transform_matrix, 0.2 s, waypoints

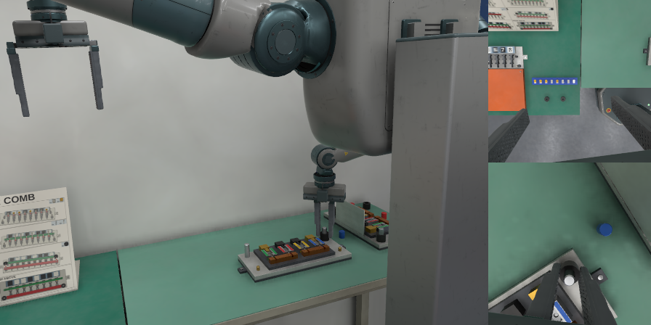R 461 -199 45, 0 0 -100, -77 -64 0, 29. L 400 529 535, 0 0 -100, 0 -100 0, 128. Base. Camera -500 593 608, 86 -45 -25, -48 -88 -5
right matrix: 0.644 -0.765 0.000 0.461 -0.765 -0.644 -0.004 -0.199 0.003 0.002 -1.000 0.045; gripper: 0.029
left matrix: 1.000 0.000 -0.002 0.400 0.000 -1.000 -0.002 0.529 -0.002 0.002 -1.000 0.535; gripper: 0.128
base: 0.000 0.000 0.000

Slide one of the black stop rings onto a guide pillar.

right matrix: 0.644 -0.765 -0.001 0.460 -0.765 -0.644 -0.005 -0.199 0.003 0.003 -1.000 0.044; gripper: 0.039
left matrix: 1.000 0.000 -0.003 0.401 0.000 -1.000 -0.002 0.529 -0.003 0.002 -1.000 0.534
